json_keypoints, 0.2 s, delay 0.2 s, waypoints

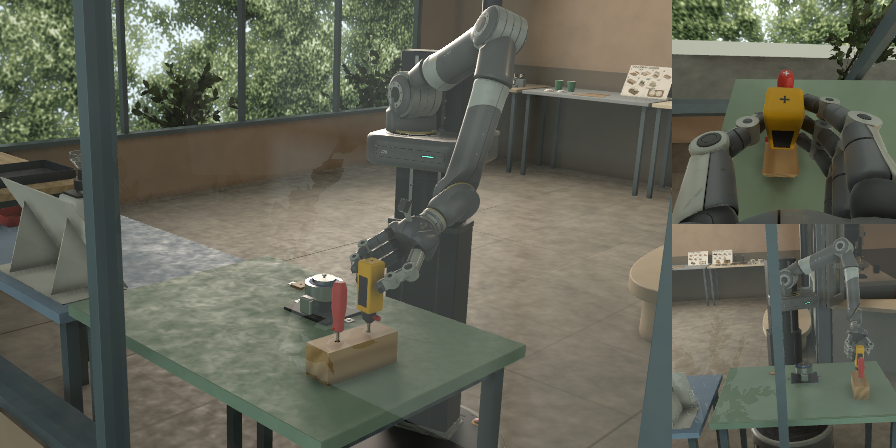R 659 195 984, 81 -30 -50, -34 -94 1, 38, tips 0 -32 176, 30 29 178, 0 29 178, -30 29 178. Camera 2114 914 1529, -84 -47 -26, -49 87 2
{"arm": {"points": [561.6, 230.6, 1044.5, 668.9, 221.9, 984.1, 649.2, 167.5, 984.6], "thumb": [0.0, -32.5, 176.2], "index": [30.3, 28.7, 178.1], "middle": [0.0, 28.7, 178.4], "ring": [-30.3, 28.8, 178.2]}}

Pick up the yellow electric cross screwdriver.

{"arm": {"points": [562.6, 230.9, 1074.2, 667.0, 214.2, 1013.9, 653.0, 175.7, 1014.2], "thumb": [0.0, -3.5, 164.7], "index": [30.3, 13.8, 173.5], "middle": [0.0, 12.5, 172.9], "ring": [-30.3, 12.6, 172.8]}}
